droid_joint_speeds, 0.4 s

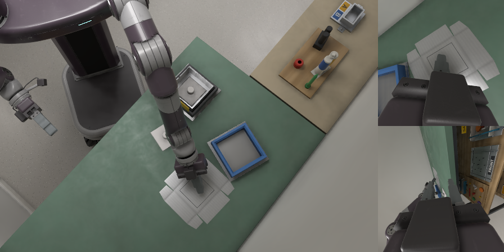R joints 23 56 62 95 -46 -94 65, 377 -147 76, 84 43 -32, -28 -16 -95, 36. L joints 5 87 -3 66 5 -16 -29, 703 252 24, 71 9 -70, -18 -94 -30, 0. Torso joints 848. Base. Camera 818 149 1314, -24 10 -96, 32 95 2

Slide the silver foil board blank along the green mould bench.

[-0.01, 0.00, -0.01, 0.00, 0.01, 0.01, 0.01, 0.62, 0.01, 0.10, -0.01, -0.11, -0.02, 0.02, 0.01, 1.00, -0.001, 0.000, 0.000, 0.000]
